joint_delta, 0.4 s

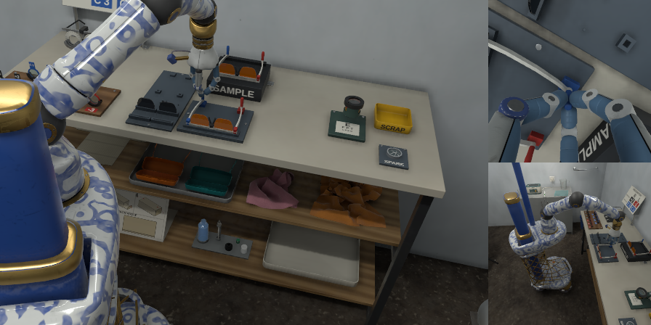R joints 65 53 38 77 -35 61 2, 475 -377 62, 0 -1 -100, 92 -39 1, 4, tips 0 -11 146, 8 4 146, -10 5 146. Torso joints 519. Base. Camera -744 -221 798, 75 -19 -63, -18 -98 7

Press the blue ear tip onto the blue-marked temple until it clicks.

R499503498500499496501505t500497499i503502499m497502500
